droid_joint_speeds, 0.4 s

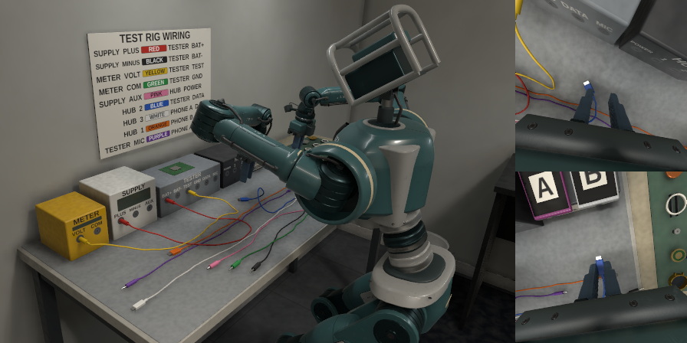R joints 122 64 -117 117 -84 79 -129, 431 -281 92, 18 1 -98, 0 -100 -1, 11. L joints 110 14 -105 98 -82 78 -86, 443 3 75, 17 3 -99, 20 -98 1, 27. Torso joints 263. Base. Camera -304 1012 611, 53 -76 -38, -81 -59 4

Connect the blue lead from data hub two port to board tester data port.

[0.00, 0.00, 0.00, 0.00, 0.00, 0.00, 0.00, 1.00, -0.01, -0.01, -0.03, 0.02, -0.01, 0.00, 0.19, 0.75, 0.000, 0.000, 0.000, 0.000]
